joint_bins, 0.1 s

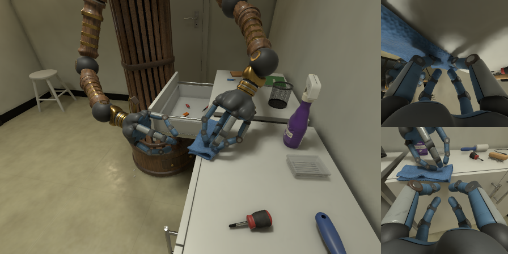R joints 99 24 -98 91 97 -36 57, 738 -292 805, 81 55 -20, 28 -67 -69, 36, tips 0 -28 179, 27 0 179, 0 28 179, -28 0 179. L joints -3 71 -93 31 120 -54 -116, 849 -191 832, 0 -62 -79, 70 56 -44, 28, tips 0 24 178, 24 -1 179, 0 -24 179, -24 0 179. Torso joints 353. Camera 1188 -504 1223, -67 45 -59, 56 83 -1

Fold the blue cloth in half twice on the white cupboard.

126 128 130 127 128 128 128 47 128 128 128 128 128 128 128 128 128 128 128 128 129 128 128 130 128 128 129 40 128 128 128 128 128 128 128 128 128 128 128 128 128
